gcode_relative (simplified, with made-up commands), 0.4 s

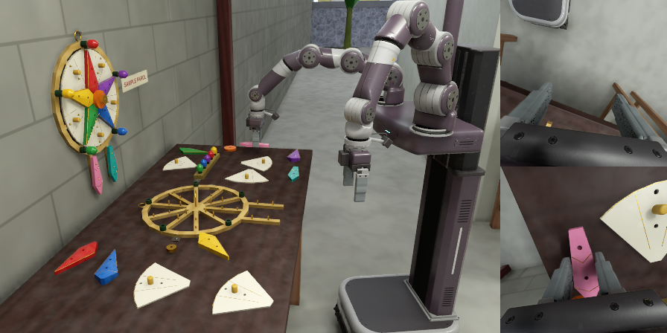R 574 -343 50, 1 0 -100, 28 96 0, 37. L 363 380 147, 0 0 -100, 0 100 0, 94. Base. Camera 716 1399 642, -6 -93 -37, -100 7 -2

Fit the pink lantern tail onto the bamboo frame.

T1 G91 G1 X0.0 Y0.4 Z43.1 A0.0 B0.0 C0.0 S32.7
